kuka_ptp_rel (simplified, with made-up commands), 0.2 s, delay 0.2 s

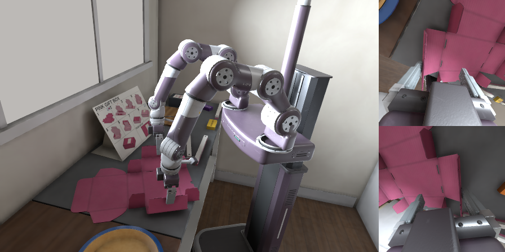R joints 1 33 39 85 34 28 -32, 447 -134 905, -1 27 -96, 1 -96 -27, 94. L joints 4 37 30 93 37 26 -37, 444 155 905, 0 -27 -96, 1 -96 27, 94. Torso joints 781. Base. Camera 570 876 1529, -23 -87 -44, -97 23 7

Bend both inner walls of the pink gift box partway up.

R: PTP_REL {A1 1.32, A2 -0.57, A3 -0.88, A4 1.01, A5 -3.42, A6 -0.10, A7 1.96}
L: PTP_REL {A1 1.35, A2 -0.26, A3 -1.20, A4 0.76, A5 -4.27, A6 0.26, A7 2.32}
